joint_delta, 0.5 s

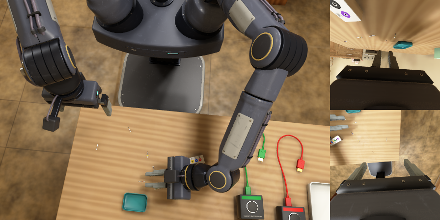R joints -13 27 6 85 -22 76 26, 484 -137 1025, 0 0 -100, 0 -100 0, 110. L joints 8 63 8 66 35 55 68, 620 35 851, 6 -83 -56, 100 8 -1, 20. Torso joints 479. Camera 709 87 1672, -35 -4 -94, -10 99 0

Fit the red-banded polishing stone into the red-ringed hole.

L516514522525531446471500
